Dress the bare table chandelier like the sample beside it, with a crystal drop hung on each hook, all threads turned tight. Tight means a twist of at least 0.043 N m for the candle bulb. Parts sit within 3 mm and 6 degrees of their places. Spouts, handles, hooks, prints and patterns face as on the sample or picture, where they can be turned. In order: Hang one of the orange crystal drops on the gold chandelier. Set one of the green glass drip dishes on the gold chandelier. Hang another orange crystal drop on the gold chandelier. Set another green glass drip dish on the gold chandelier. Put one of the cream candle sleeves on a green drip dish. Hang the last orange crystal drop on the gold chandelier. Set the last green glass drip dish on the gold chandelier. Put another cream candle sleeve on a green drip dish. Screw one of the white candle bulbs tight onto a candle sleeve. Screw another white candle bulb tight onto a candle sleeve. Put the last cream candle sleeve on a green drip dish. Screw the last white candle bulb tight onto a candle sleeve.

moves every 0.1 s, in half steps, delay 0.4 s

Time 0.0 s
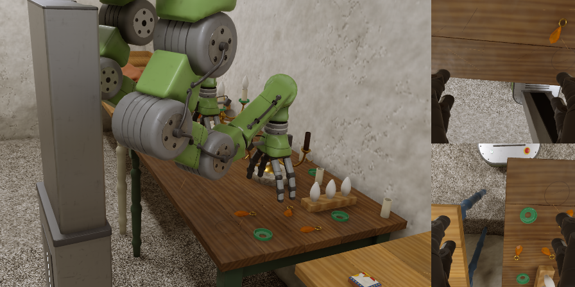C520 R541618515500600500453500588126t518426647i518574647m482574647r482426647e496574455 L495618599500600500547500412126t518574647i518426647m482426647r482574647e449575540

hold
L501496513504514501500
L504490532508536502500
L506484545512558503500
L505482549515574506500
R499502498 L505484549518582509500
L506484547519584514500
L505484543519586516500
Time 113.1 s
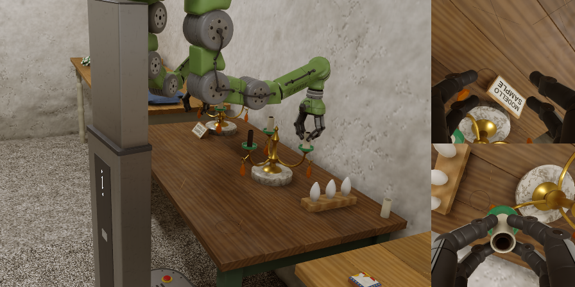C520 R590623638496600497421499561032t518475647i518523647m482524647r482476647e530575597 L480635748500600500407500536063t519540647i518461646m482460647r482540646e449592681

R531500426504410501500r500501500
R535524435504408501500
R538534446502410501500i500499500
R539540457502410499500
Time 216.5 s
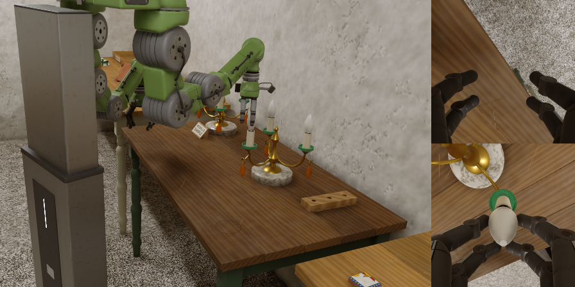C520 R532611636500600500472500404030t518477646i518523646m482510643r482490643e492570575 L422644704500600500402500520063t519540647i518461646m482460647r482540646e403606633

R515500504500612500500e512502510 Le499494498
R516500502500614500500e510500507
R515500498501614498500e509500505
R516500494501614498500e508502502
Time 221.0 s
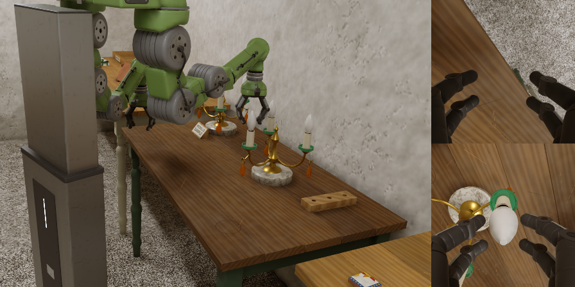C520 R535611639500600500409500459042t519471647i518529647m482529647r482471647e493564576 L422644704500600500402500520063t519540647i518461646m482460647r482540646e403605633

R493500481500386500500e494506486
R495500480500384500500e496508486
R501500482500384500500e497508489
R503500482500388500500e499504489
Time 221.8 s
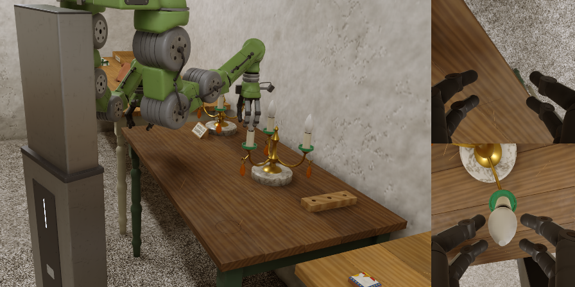C520 R532611633500600500545500411042t519471647i518529647m482529647r482471647e490566571 L422644704500600500402500520063t519540647i518461646m482460647r482540646e403606634

hold
R499500498500500500500
hold
Rt500503500i500497500m500497500r500503500
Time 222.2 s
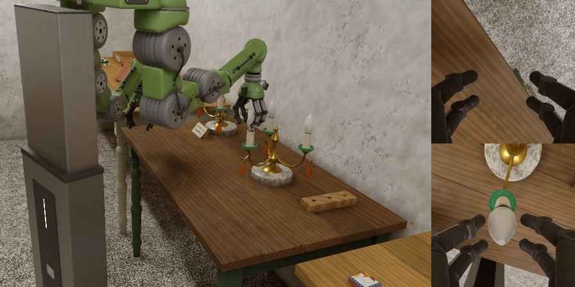C520 R533611632500600500575500434042t519471647i518529647m482529647r482471647e491566570 L422644704500600500402500520063t519540647i518461646m482460647r482540646e403606633

Rt500508500i500492500m500491500r500509500
Rt500503500i500498500m500498500r500502500
Rt500505499i500493498m500493498r500507498
Rt500507498i500490497m500490497r500510497
Rt500507498m500490497r500510497
R499500498500504500500t500508498i500490498m500492498r500508498
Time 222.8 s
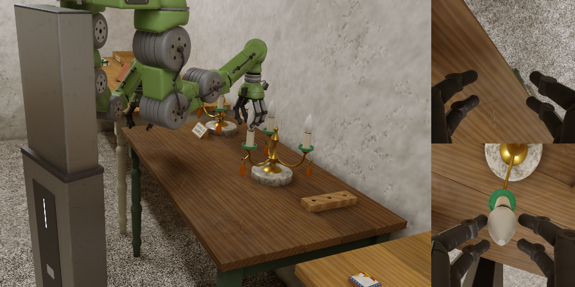C520 R533611632500600500575500434033t519476647i518525647m482524647r482477647e491566570 L422644704500600500402500520063t519540647i518461646m482460647r482540646e403606633

R496500501500528500500t500509498i500490498m500495499r500505499
R493500504500558500500
R493500509500584500500
R494500513500604500500
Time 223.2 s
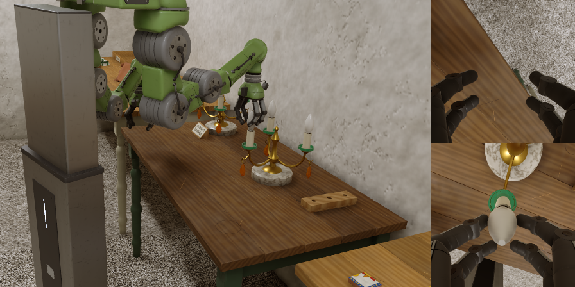C520 R533611632500600500574500433029t519477646i518522646m482514644r482486644e491566570 L422644704500600500402500520063t519540647i518461646m482460647r482540646e403606633

R496500513500610500500
R498502514500612500500e504510516
R502502515500614500500e504500514
R506500514500614500500e506496514
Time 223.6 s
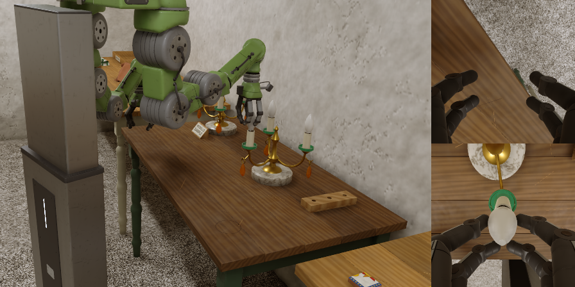C520 R532611634500600500525500403029t519477647i518522646m482512643r482489643e491569572 L422644704500600500402500520063t519540647i518461646m482460647r482540646e403606633

R509502511500612500500e509500513
R512502510500612500500e509500511
R515500506500612500500e510506509 Le498494499
R516500502501614498500e510506507
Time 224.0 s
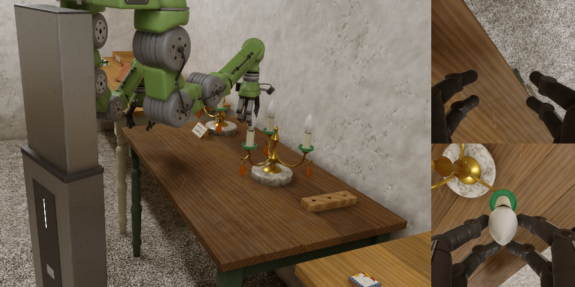C520 R533611638500600500443500418029t519478647i518523646m482511643r482489643e493570576 L422644704500600500402500520063t519540647i518461646m482460647r482540646e403606634

R517502499501614498500e510502503
R516502496500612500500e508500500
R515500492500612500500e509502498
R513500489500614500500e505504495
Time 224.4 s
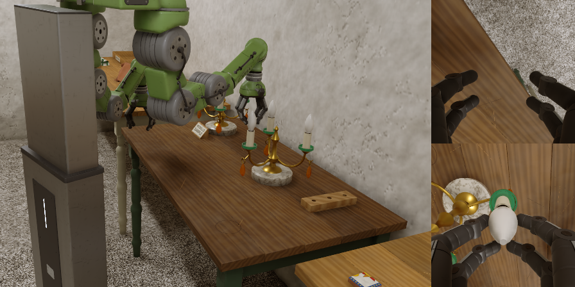C520 R536611640500600500401500488029t519478647i518523646m482511643r482489643e495571578 L422644704500600500402500520063t519540647i518461646m482460647r482540646e403605633

R512502487501612498500e504502493
R509500484501612498500e501502490
R505500483500614500500e499502487
R503502482500614500500e497502487
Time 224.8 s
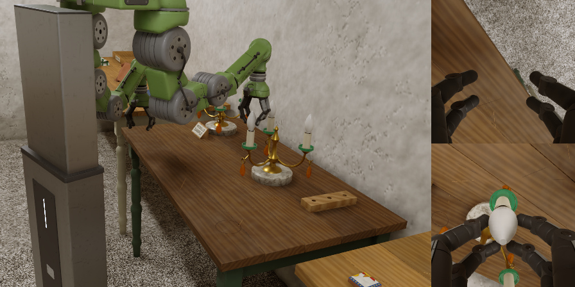C520 R539611638500600500426500567029t519478647i518523646m482511643r482489643e497571578 L422644704500600500402500520063t519540647i518461646m482460647r482540646e403605633

R499502481500612500500e494502486
R495502482500612500500e492504485
R492502483500614500500e490500485 Le500502500
R490500485500610500500e489504487
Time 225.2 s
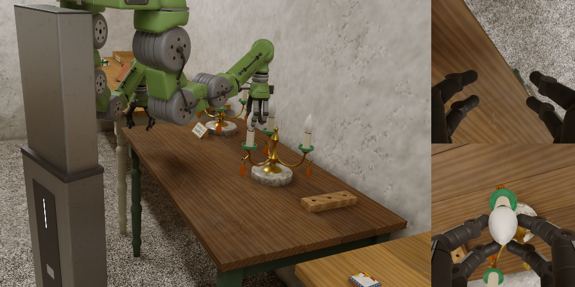C520 R541611635500600500501500600029t519478647i518523646m482511643r482489643e497571576 L422644704500600500402500520063t519540647i518461646m482460647r482540646e403605633

R489502489500594500500e492510492
R492502492500572500500
R495500495500540500500
R499500498500514500500
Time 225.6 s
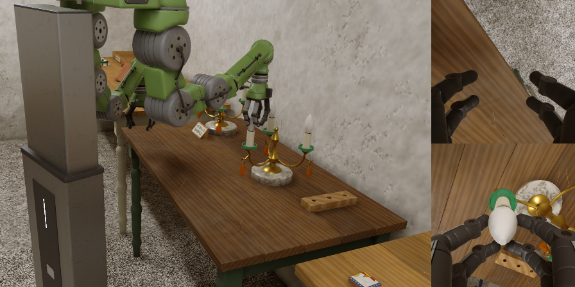C520 R539611632500600500575500566029t519478647i518523646m482511643r482489643e495571573 L422644704500600500402500520063t519540647i518461646m482460647r482540646e403605633

hold
hold
R502502499500484500500t500504499i500494499
R504502499500462500500t500501500i500500501
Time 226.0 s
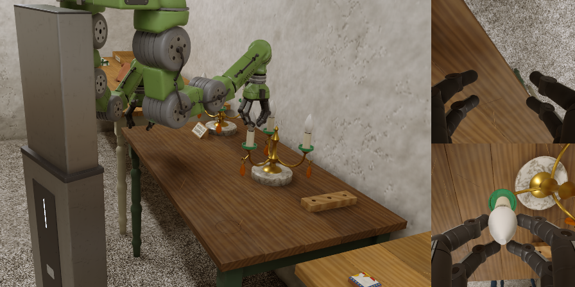C520 R538612631500600500593500537029t519478647i518523646m482511643r482489643e494573572 L422644704500600500402500520063t519540647i518461646m482460647r482540646e403605633

R509500505500428500500t500499500i500501500m500501500r500499500
R512502508500400500500t500498500i500502500m500502500r500498500
R509502511500388500500t500498499i500502499m500503500r500497500
R506500514501386498500t500498499i500503499m500504500r500496500e502470507 Le500502500
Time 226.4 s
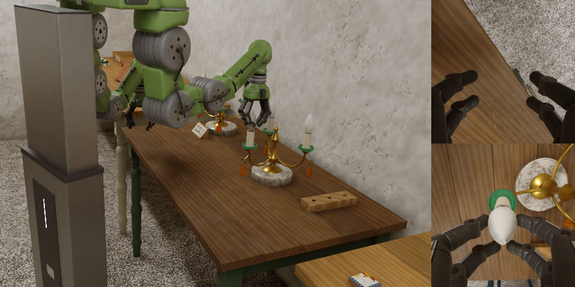C520 R538612631500600500587500549030t519477647i518523647m482511643r482489643e494573572 L422644704500600500402500520063t519540647i518461646m482460647r482540646e403605633

R502500515501386498500t500494500i500506500m500512502r500488502e500468508 Le500504500
R498498516500386500500t500496500i500505500m500513502r500487502e502478509
R494500515500386500500t500498500i500502500m500511502r500489502e501490511
R492500514500386500500m500507502r500493502e499498510
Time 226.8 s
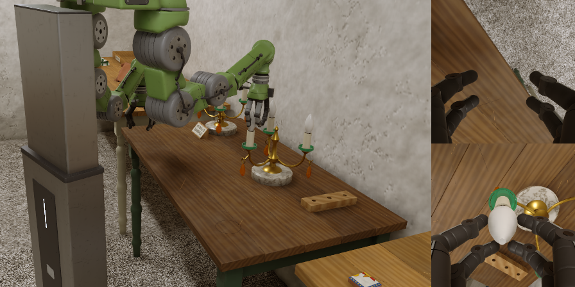C520 R541612634500600500515500599036t519474646i518526646m482515643r482485643e496567574 L422644704500600500402500520063t519540647i518461646m482460647r482540646e403606633

R489500511500386500500i500499500e498502508
R487498509502386501500e495500505
R486498506500386500500r500499500e493500502
R482500503500386500500e492500500
